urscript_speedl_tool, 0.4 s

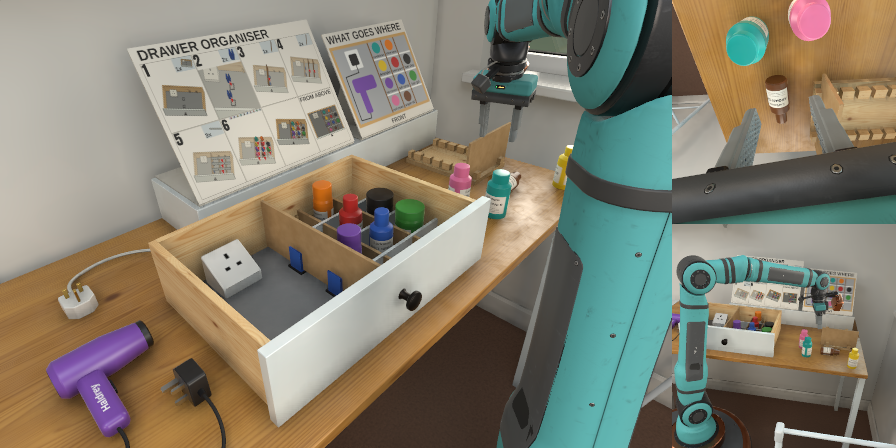R 329 337 875, 8 99 10, -82 1 58, 51. Base. Camera 500, -2 53 85, 100 4 0

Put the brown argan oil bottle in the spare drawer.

speedl(in_tool([-0.167, -0.041, 0.157, 0.02, -0.06, 0.18]), a=5)
rq_move(131)
set_base([0.000, 0.000, 0.000])
